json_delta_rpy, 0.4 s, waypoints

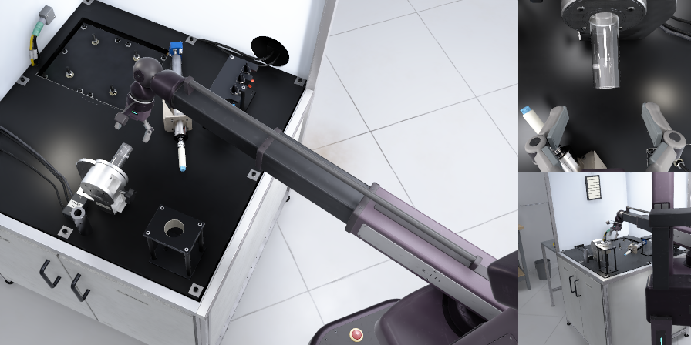R 794 590 162, -23 39 -89, 70 70 12, 70. Camera -81 675 1487, 43 -24 -87, -37 -93 7

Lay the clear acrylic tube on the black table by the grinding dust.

{"arm": {"position": {"x": 0.0, "y": -0.6, "z": -30.6}, "rotation": {"roll": 0.6, "pitch": 0.4, "yaw": 0.0}}}
